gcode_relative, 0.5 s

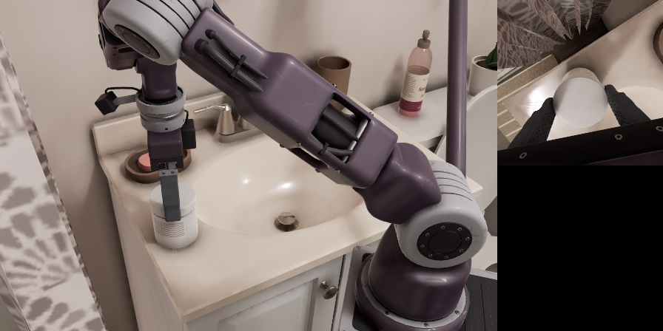R 483 -141 88, 1 0 -100, 44 -90 1, 74. Camera 184 431 620, 23 -77 -60, -96 -28 0

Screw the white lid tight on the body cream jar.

G91 G1 X0.0 Y-0.7 Z4.0 A0.0 B-0.2 C-4.8 S110.0
